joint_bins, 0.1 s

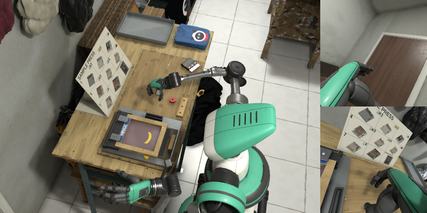R joints 112 85 -93 125 63 -82 66, 476 -360 125, 1 0 -100, 89 -45 1, 46, tips 15 17 124, 24 78 126, 6 78 125, -10 40 65, -21 39 59. L joints 57 14 8 144 -11 -93 67, 450 326 457, 99 -12 -9, -15 -89 -44, 96, tips 15 12 123, 21 -106 124, 4 -106 125, -13 -107 122, -28 -104 102. Torso joints 221. Base. Camera 166 878 1640, 14 -61 -78, -96 -26 4

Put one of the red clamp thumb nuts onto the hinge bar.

127 129 129 131 124 119 141 122 128 128 128 128 128 128 128 128 128 128 128 128 128 128 128 128 128 128 128 128 128 128 255 128 128 128 128 128 128 128 128 128 128 128 128 128 128 128 128 128 128 128
